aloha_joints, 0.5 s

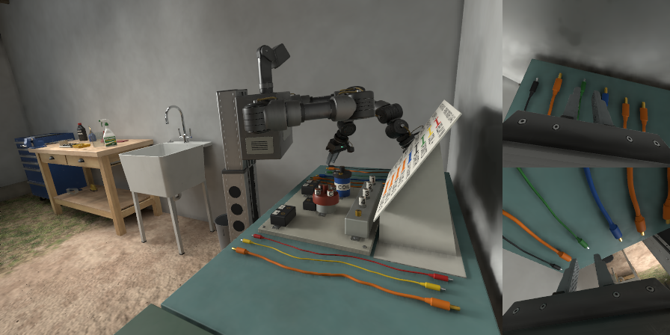R joints 92 -12 -99 93 -58 17 58, 324 170 869, -35 29 -89, -62 -78 0, 29. L joints 95 10 -114 74 -43 -20 -42, 740 64 873, 63 -17 -76, -25 -97 0, 22. Torso joints 669. Base. Camera 338 -1223 1237, -30 92 -26, 95 28 -9
[1.657, 0.179, -1.983, 1.286, -0.748, -0.348, -0.740, 0.20, 1.606, -0.218, -1.721, 1.620, -1.015, 0.294, 1.004, 0.26, 0.669, 0.000, 0.000, 0.000]

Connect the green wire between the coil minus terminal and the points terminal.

[1.664, 0.179, -1.983, 1.286, -0.751, -0.342, -0.738, 0.20, 1.613, -0.216, -1.711, 1.623, -1.021, 0.299, 1.009, 0.26, 0.660, 0.000, 0.000, 0.000]
